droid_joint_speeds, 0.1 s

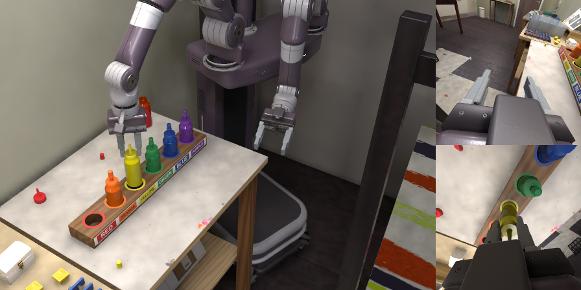R joints 74 26 26 85 0 42 135, 176 -605 152, 0 -2 -100, 49 87 -1, 32. L joints -56 53 28 103 -1 -78 1, 347 -251 95, 51 -81 -27, -84 -54 1, 68. Torso joints 717. Base. Camera 1146 -1083 997, -61 49 -62, 63 78 0

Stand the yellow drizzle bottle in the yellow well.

[0.00, 0.07, 0.04, -0.02, 0.00, -0.09, 0.00, 1.00, 0.00, 0.00, 0.00, 0.00, 0.00, 0.00, 0.00, 0.27, 0.000, 0.000, 0.000, 0.00]
